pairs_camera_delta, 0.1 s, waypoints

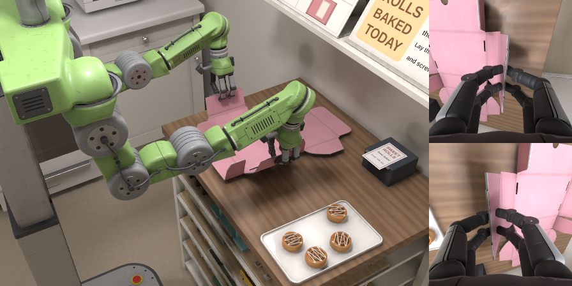R 195 38 1490, -8 61 79, -45 -73 52, 0, tips 18 -14 144, 18 -2 142, -18 -3 143, -18 -15 144. L 36 -160 1732, 13 87 47, -43 -37 82, 0, tips 18 12 143, 18 -1 144, -18 -2 144, -18 10 145. Base. Camera 1973, -3 -76 -65

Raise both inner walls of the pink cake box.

R: position x=+8 y=+12 z=-6 rotation rx=+4.7 ry=-1.3 rz=+1.4 thumb thumb_x=+0 thumb_y=+22 thumb_z=-12 index index_x=+0 index_y=-28 index_z=-22 middle middle_x=+0 middle_y=-31 middle_z=-25 ring ring_x=+0 ring_y=+34 ring_z=-20 | L: position x=-4 y=-3 z=+13 rotation rx=-4.5 ry=+1.8 rz=-1.6 grip=+1 thumb thumb_x=+0 thumb_y=-18 thumb_z=-9 index index_x=+0 index_y=+32 index_z=-25 middle middle_x=+0 middle_y=+33 middle_z=-26 ring ring_x=+0 ring_y=-39 ring_z=-26 | base forward=+0 left=+0 turn_left=+0.0
